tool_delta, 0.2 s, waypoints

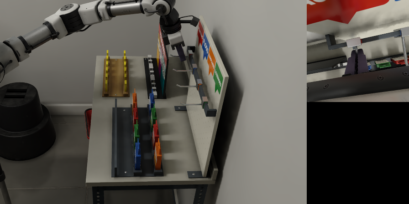R 153 694 1186, 38 92 3, 8 0 -100, 3. Base. Camera 971, 4 61 79, 100 -6 0

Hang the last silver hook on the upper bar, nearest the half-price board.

R499501501500500500531 B500500500
